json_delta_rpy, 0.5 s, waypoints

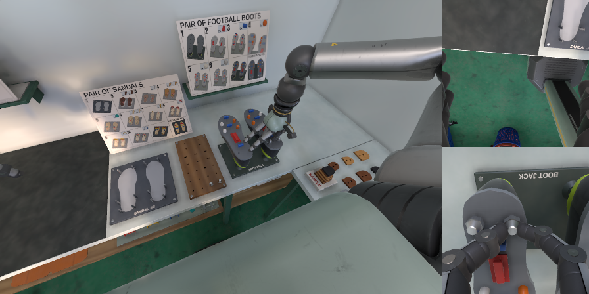R 442 -363 153, 1 0 -100, -3 100 0, 6, tips 0 -16 146, 23 103 128, 0 8 146, -23 103 128. L 453 424 332, 0 0 -100, 0 -100 0, 126, tips 0 76 145, 23 -74 147, 0 -74 147, -23 -74 147. Base. Head -21 53. Camera 124 -26 660, 56 -22 -80, -36 -93 0

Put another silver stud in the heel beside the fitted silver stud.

{"right": {"position": {"x": -1.4, "y": -2.1, "z": -1.9}, "rotation": {"roll": 0.3, "pitch": 0.5, "yaw": -61.3}, "grip": 0.00, "thumb": {"thumb_x": 0.0, "thumb_y": 7.1, "thumb_z": -2.5}, "index": {"index_x": 0.0, "index_y": 0.1, "index_z": -0.2}, "middle": {"middle_x": 0.0, "middle_y": -12.3, "middle_z": -5.4}, "ring": {"ring_x": 0.0, "ring_y": 0.3, "ring_z": -0.3}}, "left": {"position": {"x": -0.4, "y": 0.1, "z": 0.3}}, "base": {"forward": -0.2, "left": 0.0, "turn_left": 0.0}}
